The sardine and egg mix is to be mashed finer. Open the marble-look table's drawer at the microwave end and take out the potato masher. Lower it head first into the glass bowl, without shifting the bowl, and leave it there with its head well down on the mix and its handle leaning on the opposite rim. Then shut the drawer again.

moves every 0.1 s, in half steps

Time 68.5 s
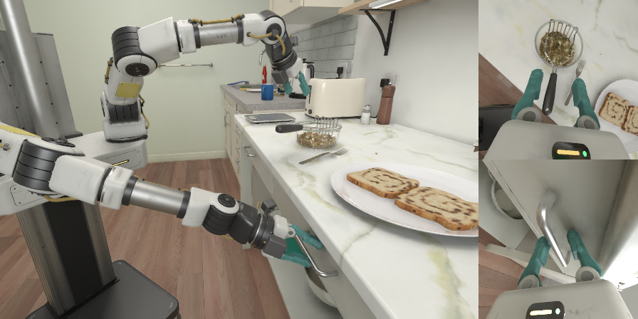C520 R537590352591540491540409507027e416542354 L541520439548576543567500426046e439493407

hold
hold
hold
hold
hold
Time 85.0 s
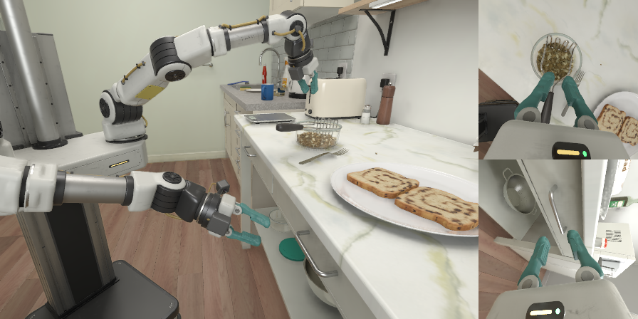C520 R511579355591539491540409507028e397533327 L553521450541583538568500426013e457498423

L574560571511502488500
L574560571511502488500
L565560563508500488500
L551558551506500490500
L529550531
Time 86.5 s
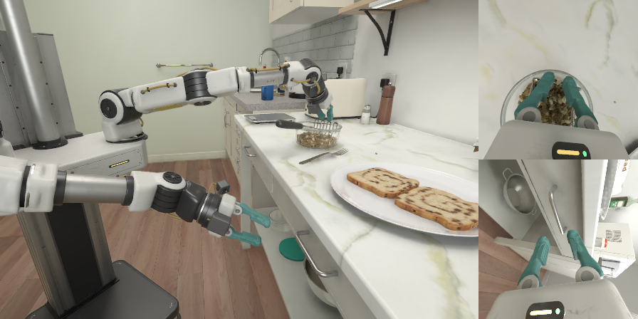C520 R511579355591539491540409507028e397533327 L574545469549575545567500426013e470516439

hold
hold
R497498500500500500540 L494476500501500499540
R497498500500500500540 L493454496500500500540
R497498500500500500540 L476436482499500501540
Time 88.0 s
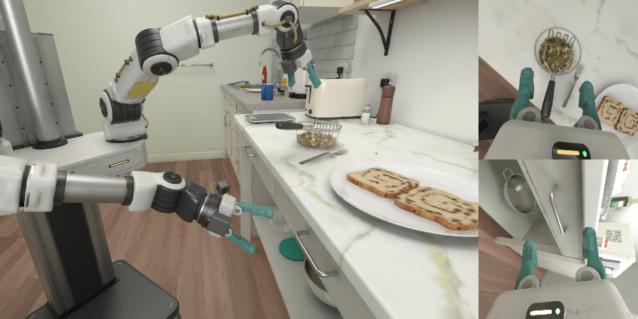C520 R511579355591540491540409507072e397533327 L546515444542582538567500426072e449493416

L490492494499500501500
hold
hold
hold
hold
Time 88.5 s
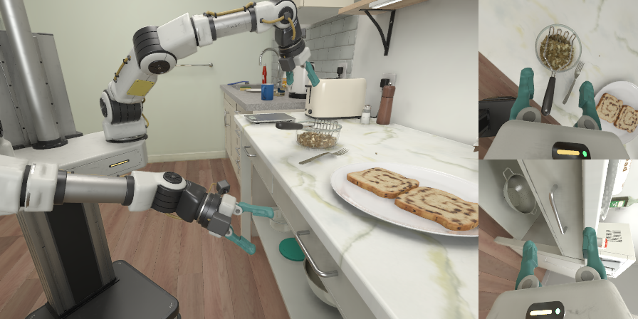C520 R511579355591540491540409507072e397533327 L546515443541583538567500426072e448492416

hold
hold
hold
hold
hold
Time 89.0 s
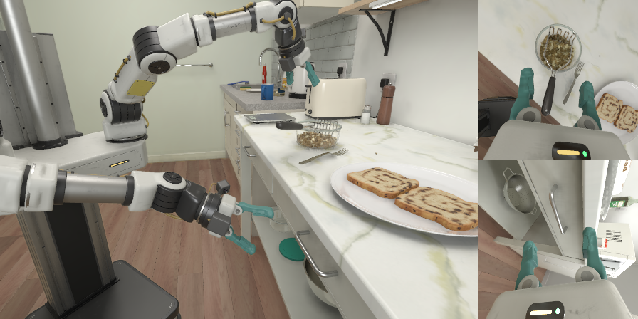C520 R511579355591540491540409507072e397533327 L546515443541583538567500426072e448492416

hold
hold
hold
hold
hold
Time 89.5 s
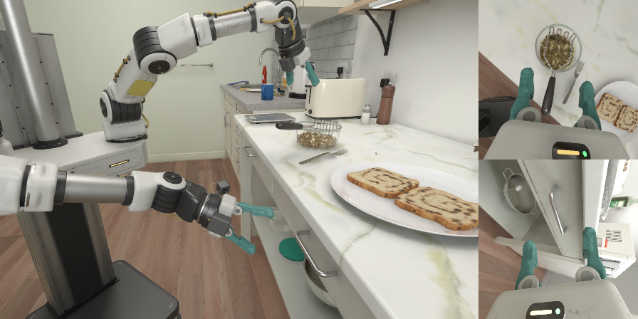C520 R511579355591540491540409507072e397533327 L546515443541583538567500426072e448492416

hold
hold
hold
hold
hold
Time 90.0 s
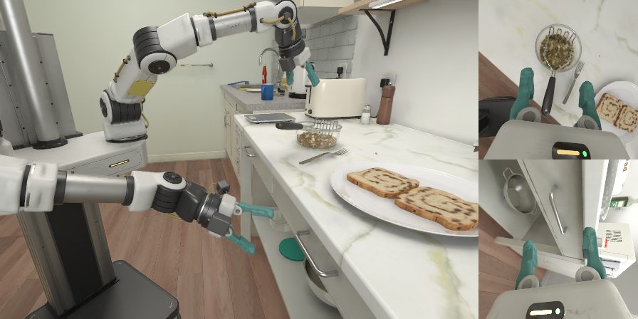C520 R511579355591540491540409507072e397533327 L546515443541583538567500426072e448492416

hold
hold
hold
hold
hold
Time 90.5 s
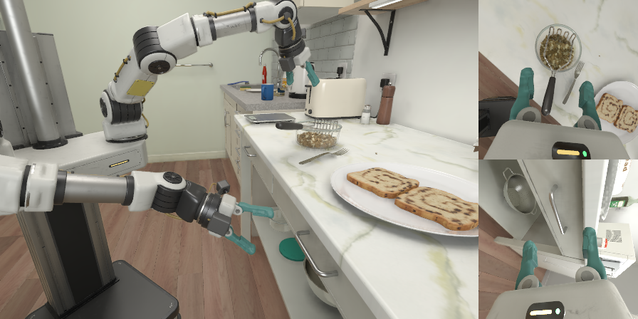C520 R511579355591540491540409507072e397533327 L546515443541583538567500426072e448492416

hold
hold
hold
hold
hold
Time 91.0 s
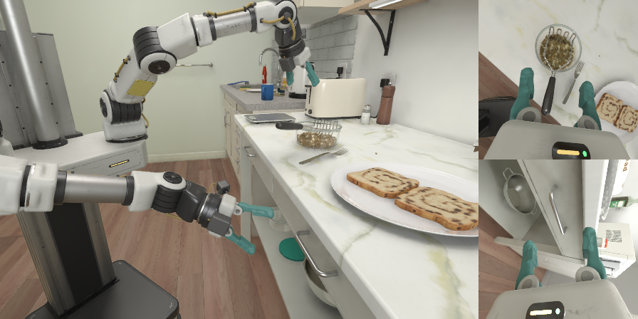C520 R511579355591540491540409507072e397533327 L546515443541583538567500426072e448492416

hold
hold
hold
hold
hold
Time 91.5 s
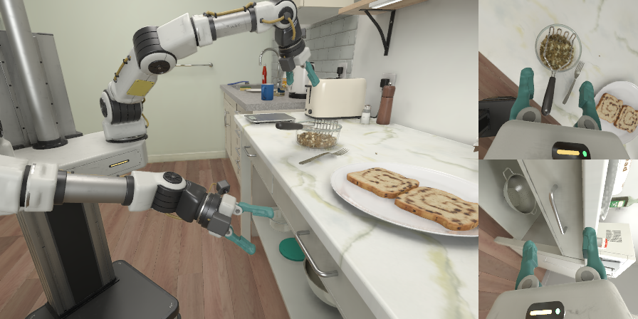C520 R511579355591540491540409507072e397533327 L546515443541583538567500426072e448492416

hold
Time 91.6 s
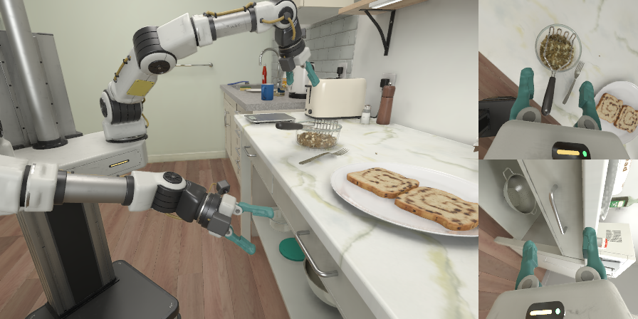C520 R511579355591540491540409507072e397533327 L546515443541583538567500426072e448492416

hold
hold
hold
hold
hold
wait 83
done
